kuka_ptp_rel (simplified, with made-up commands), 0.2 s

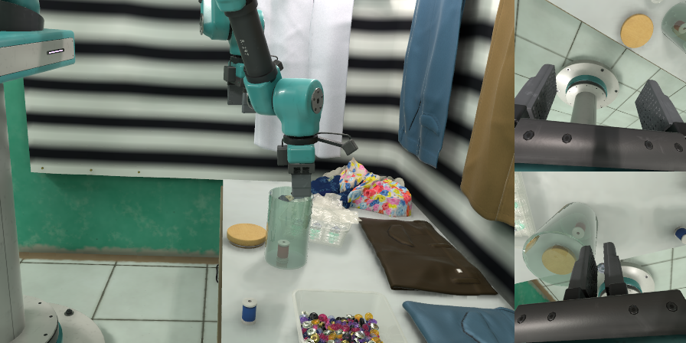R joints -13 86 76 -52 27 61, 710 7 201, 10 0 -99, -1 -100 0, 12. L joints 11 54 120 -86 19 99, 559 272 321, 0 -1 -100, 43 -90 0, 94. Camera 646 -989 557, -3 95 -31, 100 5 6

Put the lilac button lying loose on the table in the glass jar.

R: PTP_REL {A1 -3.72, A2 2.30, A3 -4.82, A4 10.59, A5 4.40, A6 -6.55}
R: GRIP(7.2)
